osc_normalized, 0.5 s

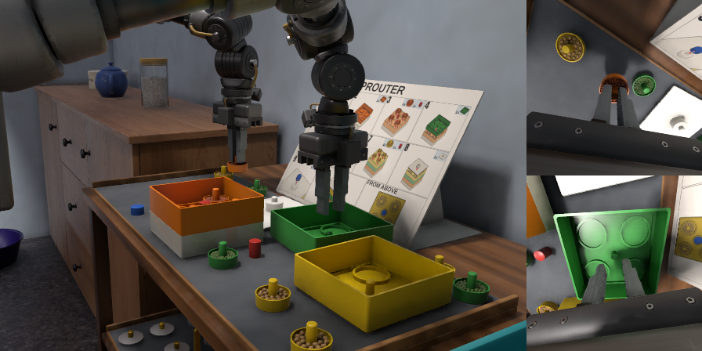R 601 -161 83, 0 0 -100, 99 13 0, 25. L 615 214 91, 1 0 -100, 33 -94 0, 10. Camera 99 -833 341, 47 85 -24, 88 -48 1

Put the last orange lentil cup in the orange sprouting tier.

[0.000, 0.000, 0.000, 0.000, 0.000, 0.000, 0.54, -0.494, -0.466, 0.230, -0.005, 0.002, -0.263, 1.00]
